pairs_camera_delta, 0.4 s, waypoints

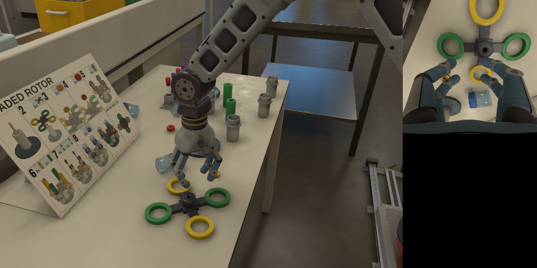R -15 104 854, 1 85 53, -92 21 -32, 45, tips 18 -32 147, 18 29 147, -18 29 147, -18 -29 147. Base. Camera 601, 0 -85 -52

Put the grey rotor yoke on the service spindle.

position x=-19 y=+26 z=-33 rotation rx=-0.4 ry=+1.3 rz=+0.7 grip=-5 thumb thumb_x=+0 thumb_y=+4 thumb_z=-1 index index_x=+0 index_y=-2 index_z=-1 middle middle_x=+0 middle_y=-1 middle_z=+0 ring ring_x=+0 ring_y=+1 ring_z=+0
